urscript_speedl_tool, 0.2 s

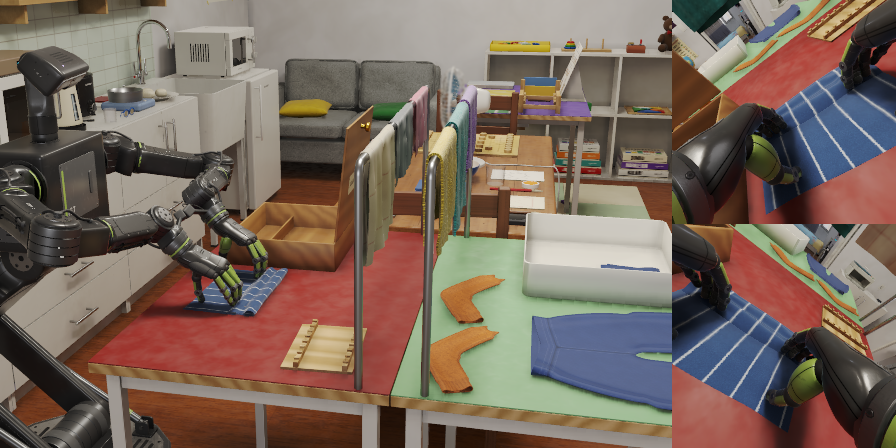R -272 729 1762, 11 99 11, 98 -9 -15, 64, tips 16 6 125, 21 86 126, 4 86 125, -13 86 122, -28 89 109. L -235 729 1911, 6 99 -15, -95 10 28, 65, tips 15 -5 124, 21 -86 125, 4 -86 125, -13 -86 122, -28 -88 109. Base. Camera 1527, 0 30 95, 100 1 0

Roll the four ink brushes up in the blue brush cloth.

speedl(in_tool([-0.002, 0.011, 0.002, 0.02, 0.00, 0.01]), a=5) # right
rq_move(59) # right
set_thumb([-0.004, -0.015, -0.003]) # right
set_index([0.000, 0.011, 0.000]) # right
set_middle([0.000, 0.016, 0.000]) # right
set_ring([0.000, 0.011, 0.000]) # right
set_little([-0.001, 0.014, -0.005]) # right
speedl(in_tool([-0.002, -0.009, -0.003, -0.01, 0.00, 0.00]), a=5) # left
rq_move(56) # left
set_thumb([-0.001, 0.013, 0.000]) # left
set_index([0.000, -0.006, 0.000]) # left
set_middle([0.000, -0.008, 0.000]) # left
set_ring([0.000, -0.012, 0.000]) # left
set_little([-0.001, -0.010, -0.005]) # left
set_base([0.000, 0.000, 0.00])
